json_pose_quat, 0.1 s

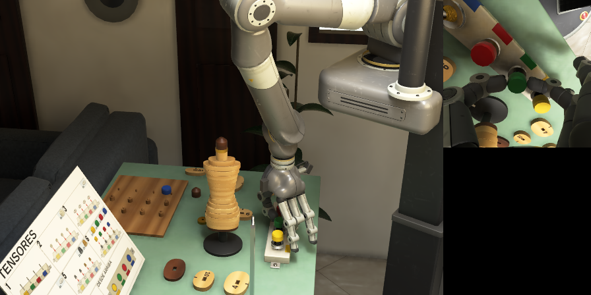R 235 173 54, 0 0 -100, -96 29 0, 29, tips 0 -27 157, 30 95 176, 0 25 160, -30 94 176. Base. Camera -520 1336 981, 56 -69 -45, -78 -63 -1
{"arm": {"position": [0.235, 0.173, 0.054], "rotation": [0.001, -0.595, 0.804, 0.002], "gripper": 0.029, "thumb": [0.000, -0.027, 0.157], "index": [0.030, 0.095, 0.176], "middle": [0.000, 0.025, 0.160], "ring": [-0.030, 0.094, 0.176]}, "base": [0.000, 0.000, 0.000]}

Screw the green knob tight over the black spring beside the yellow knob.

{"arm": {"rotation": [0.001, -0.735, 0.678, 0.001]}}
